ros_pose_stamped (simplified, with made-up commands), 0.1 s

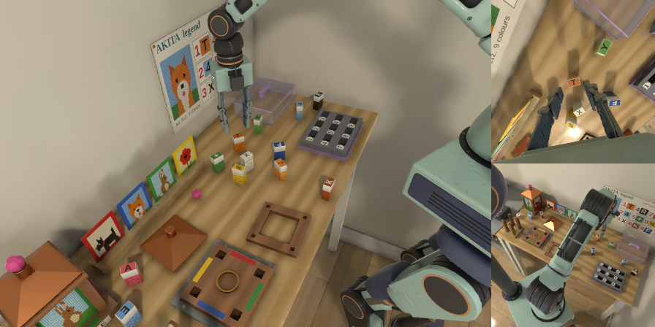R 558 267 105, 0 0 -100, -20 -98 0, 48. Base. Camera -118 617 642, 65 -35 -68, -53 -85 -6
pose: {position: {x: 0.5577, y: 0.2672, z: 0.1051}, orientation: {x: -0.995, y: 0.100, z: 0.000, w: 0.001}}
gripper: {position: 0.0483}
base: {forward: 0.0000, left: 0.0000, turn_left: 0.000}

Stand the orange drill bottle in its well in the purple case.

pose: {position: {x: 0.5577, y: 0.2672, z: 0.0891}, orientation: {x: -0.995, y: 0.100, z: 0.000, w: 0.001}}
base: {forward: -0.0003, left: 0.0000, turn_left: 0.000}
